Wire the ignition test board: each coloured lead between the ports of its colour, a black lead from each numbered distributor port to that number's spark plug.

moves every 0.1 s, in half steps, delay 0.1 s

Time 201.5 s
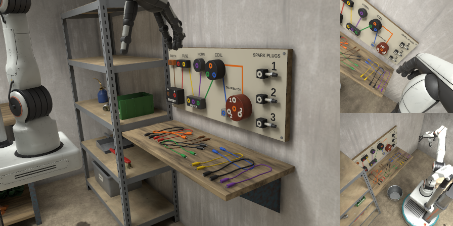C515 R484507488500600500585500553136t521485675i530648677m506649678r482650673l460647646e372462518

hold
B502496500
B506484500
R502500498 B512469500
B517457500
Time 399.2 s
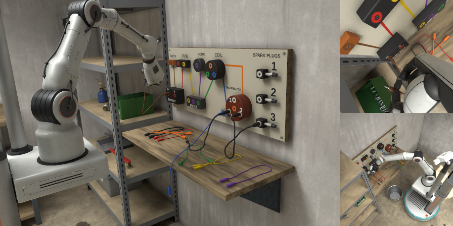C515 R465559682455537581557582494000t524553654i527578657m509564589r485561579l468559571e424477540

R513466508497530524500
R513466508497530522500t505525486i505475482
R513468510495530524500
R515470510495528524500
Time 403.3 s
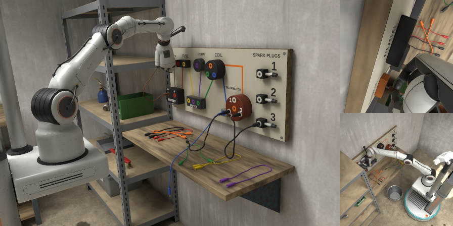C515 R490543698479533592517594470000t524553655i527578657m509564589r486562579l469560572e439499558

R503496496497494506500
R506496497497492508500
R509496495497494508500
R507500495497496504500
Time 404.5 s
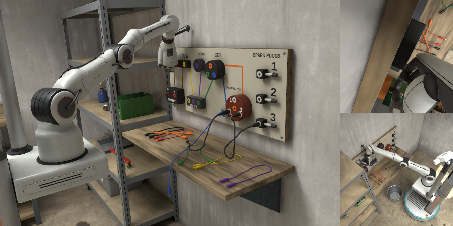C515 R492542698472535590514594468000t523553655i527578658m509564589r486562579l469560572e446515564

R505498476t505525484i505475482
hold
R505498478
hold
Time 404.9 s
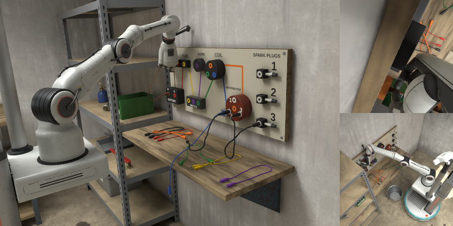C515 R492542698472535589514594468000t523553655i526578658m509564589r486562579l469560572e445513563

hold
hold
hold
R496498473
R484498468502502500500
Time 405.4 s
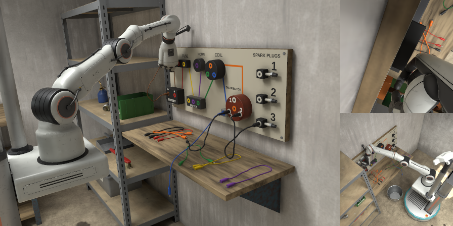C515 R492542698472535589514594468000t523553655i526578658m509564589r486562579l469560572e445513563

R475496462
R467496459
R463496459
R462498467t502523487i504480488
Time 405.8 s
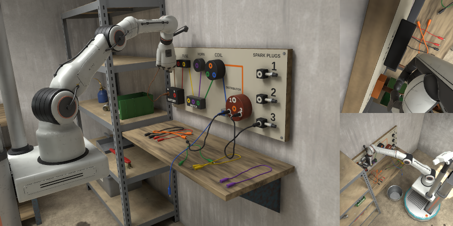C515 R488542694472534590514594469000t527557653i527572653m509564589r486562579l469560572e440498556

R465504477
R470504482
R483498488
Rt502523486i504479487
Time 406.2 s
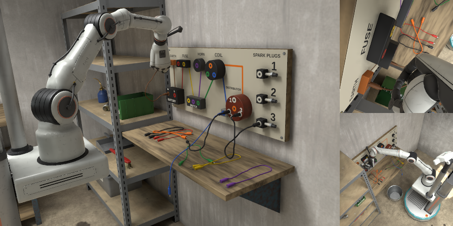C515 R481542689473534590514594469000t526558653i527572654m509564589r486562579l469560572e434488550

hold
hold
Rt502523487i504480487m500500501
Rt501513492i502490493m500500503r500499502l501498503
Rt499496499i499508500m500499506r500497509l501498505
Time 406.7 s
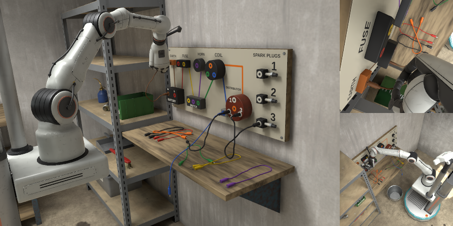C515 R480542688473534590514594468000t526557654i527572654m509564589r486562579l469560572e434488550

Rt498484503i497520502m499499514r500498509l501497511
Rt498483504m500499508r500498506l501498506
Rt499487502i498513502r500500503l500499503
Rm500500503r500500503l500500503
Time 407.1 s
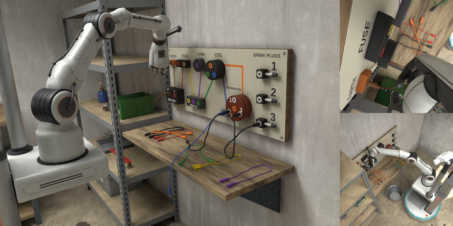C515 R480542688473534590514594468009t524545656i525588656m509562600r486559588l469556581e434488550

Rt500499498r500500503l500500503
Rr500500503
Rm500500503r500499502l501500502
Rr500499502
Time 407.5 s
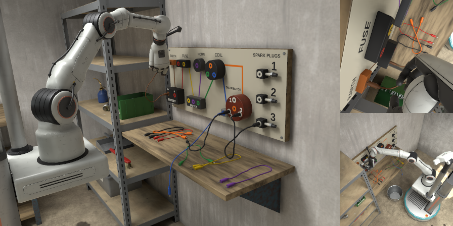C515 R480542688473534590514594468015t524541654i524592656m509562604r486558592l469556584e434488550

hold
R500498498r500499501
R509498505502500498500
R520500515
R524502517502500498500
R524502519503498496500
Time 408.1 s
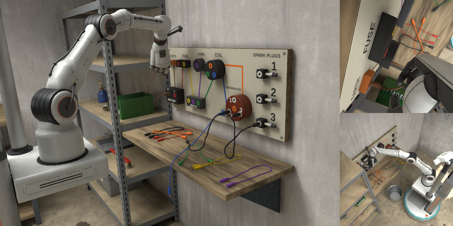C515 R483542691473534590514594469015t524541654i524592656m509562605r486557594l470556585e436491552

R524500517
R524500517503500496500
R524500517504500497500
R520500515
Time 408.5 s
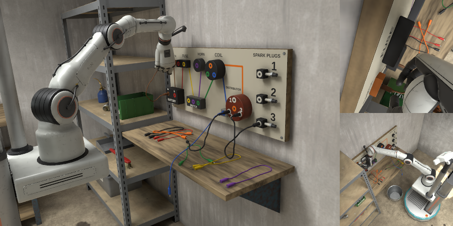C515 R488542696473534590517594470015t524541654i524592656m509562605r486557594l470556585e440499557

R511500506
R500500498
hold
hold
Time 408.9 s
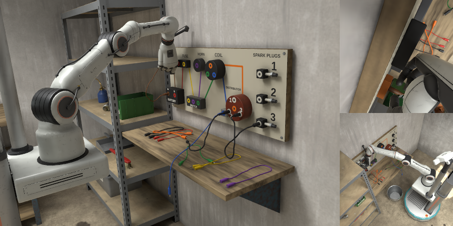C515 R491542699473533590518594471015t524541654i524592656m509562605r486557594l470556585e443506561

R497500494
hold
Rt500505500i500495500
hold
hold
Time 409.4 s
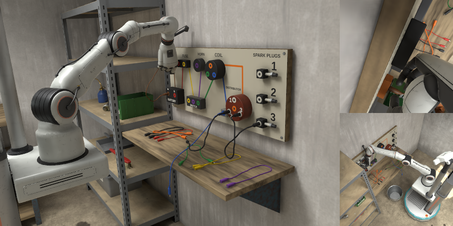C515 R491542699473533590518594471014t524541654i524592657m509562605r486557594l470556585e443506561

Rt500502500i501495500
Ri501495500
Rt500502500i501495500
Rt500503500i500495500
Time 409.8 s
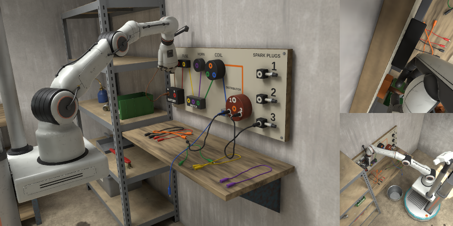C515 R491542699473533590518594471006t524546654i525585657m509562605r486557594l470556585e443506561

Rt500504500i500495500
Rt500504500i500495500
Rt500504500i500499499
Rt500504500i500500499
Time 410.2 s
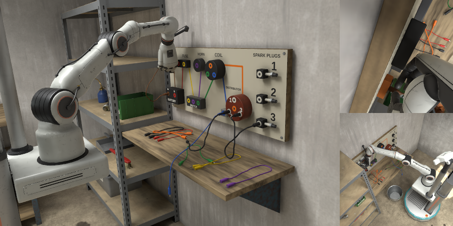C515 R491542699473533590518594471000t524550654i526580657m509562605r486557594l470556585e443506561

Rt500499500i500498499
Rt501509495i502488494m500500497r500500498l500500497
Rt502518490i504479489m500499495r500500496l501500496
Rt503524486i505476484r500500496
Rm500500495r500500496l501501496
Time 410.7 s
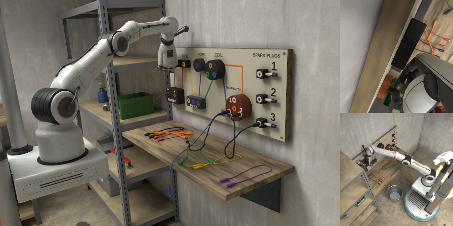C515 R491542699473533590518594471000t524552654i526578656m509562603r486557592l470556583e443506561

Rt503525486i504475484m500500495r500500496l501501496
Rr500500496
Rt503521489i504479487m500500496r500501496l500501497
Rt502520489i503480487m500500496r500501496l500501497
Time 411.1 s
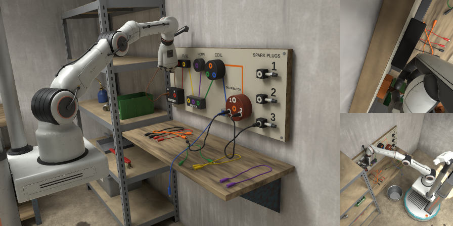C515 R491542699473533590517594471000t525553654i527578657m509561597r486557587l470557578e443506561

Rt503522487i504477485m500500496r500501496l500501497
Rt503518490i504481488m500500496r499501496l500501497
Rt502517491i503482489m500501497l500501497
Ri503483490m500501497r499502497
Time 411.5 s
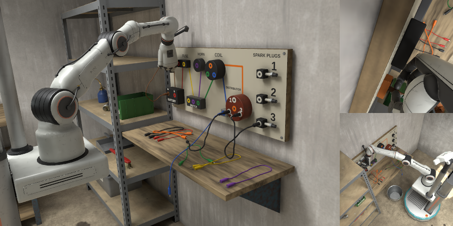C515 R491542699473533590517594471000t525552654i527578657m509562592r486558582l470558574e443506561

Rt502512494i503487493m500501497l500501498
Rt502511495i502488494m500502498
Ri502487493r500502499
Rt502514493i502485491m500501501
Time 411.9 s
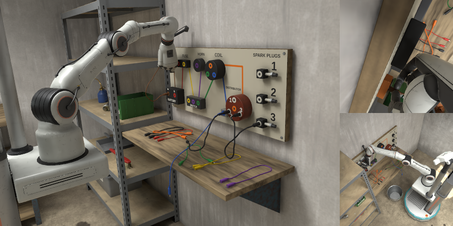C515 R491543699473533590517594471000t525552654i527578657m509563588r486559579l469560572e443506561

Rt502515492i503484491
Rt502516492i503483490l500500501
R501498496t502519490i502481488
R501500496t503520489i504480487
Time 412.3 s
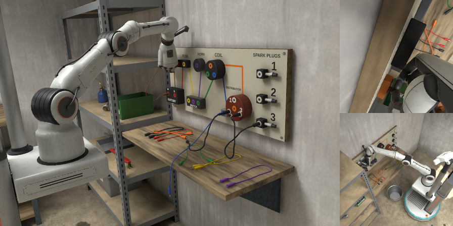C515 R491542699473533591517594471000t524552654i526578657m509564589r486561579l469560572e443506561

R503500496t504522487i505477485
R504500497t504525486i505475483
R504500497i505475483
R504500497
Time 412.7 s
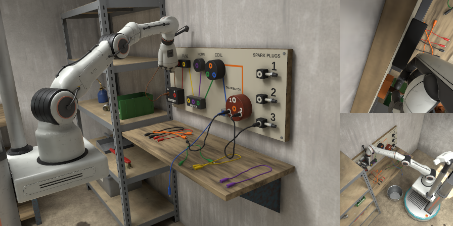C515 R492542699473533590517594471000t524553654i526578657m509564589r486561579l468560572e443509562

R504500497
R504502497
R504502497
hold
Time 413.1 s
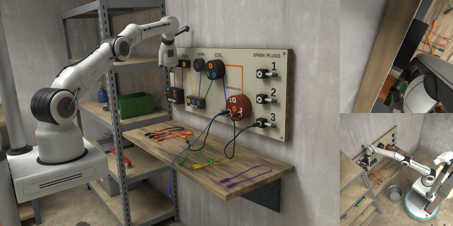C515 R492542700473533590517594471000t523553654i526579657m509564589r486561579l468560572e444511563

hold
R501502494t504519490i504479487
R499500494t502508497i502491496
R497500494t500499500i499500500
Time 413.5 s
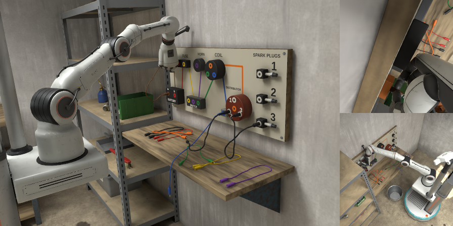C515 R492542699473533591517594471000t523553654i527578657m509564589r486561579l468560572e444510562

R497500494t500499500i499501500
Rt500498500i499502500
Rt501497500i500502500
Rt500494500i499506499m500499502r500499501l500499501
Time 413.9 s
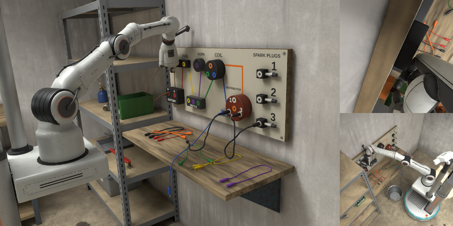C515 R493542700473533591517594471000t522552654i526580657m509564589r486561579l468560572e444509562

Rt501489500i498512499m500499508r500498506l501497504
R494498487t501493500i499510499m500497511r500495507l502496506
R495498479t502497501i500505500m500498511r500498509l501499506
R494496469m499500508r500499505l501499503
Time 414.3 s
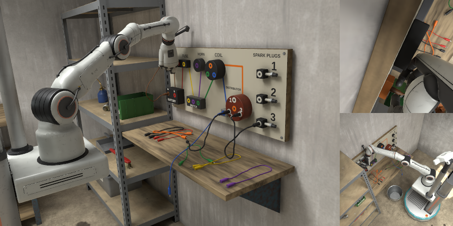C515 R492542699473533590518594471013t523542654i524591656m509562596r486558584l469557576e444508562

R493498461i500499500m499501505r500500503l500500502
R491500446499496496500r500500503l500500502
R491510430495492491500m500500502r500500503l500500502
R493526418490486487500r500500503l501500502
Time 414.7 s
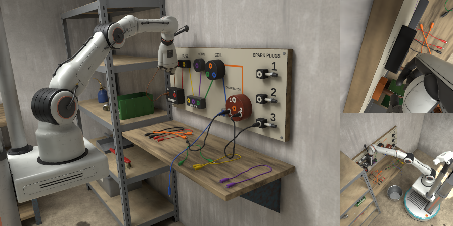C515 R491542692472533590519594472013t524543655i525591657m508562604r486557589l469556580e440496554

R492546412485480480500r500500503l501500502
R492556410483478476500l501500502
R494560410481476475500l500500502
R494560412481476475500
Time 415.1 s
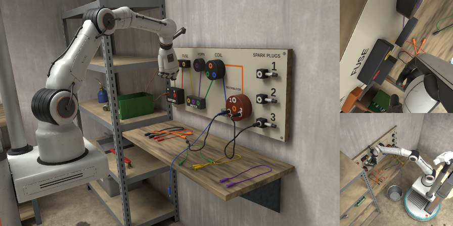C515 R490552674466544583536588468012t524543655i525591657m509562605r486557593l470556583e435483543

R494562412481476475500l500499501
R492560412481476475500
R493560414481476475500
R495562415481476475500
